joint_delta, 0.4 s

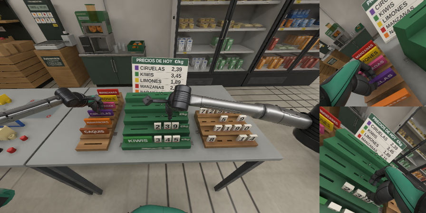R joints 83 30 -88 111 -139 80 -102, 487 5 161, 6 2 -100, 99 10 6, 22, tips 15 28 125, 24 66 126, 6 65 126, -10 40 62, -21 39 57. L joints 59 77 -69 99 53 -45 44, 538 410 100, 7 1 -100, -99 -14 -7, 7, tips 15 -36 124, 23 -58 126, 6 -58 125, -10 -40 62, -21 -39 57. Torso joints 301. Base. Head 6 38. Camera 116 10 544, 74 8 -67, 11 -99 -1

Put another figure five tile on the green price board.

R502665514530541408399499t500500500i500500500m500500500r500500503l500500502 L518512518523522465488493t502484494i499509497m500508496r500500496l500499496 B500500500
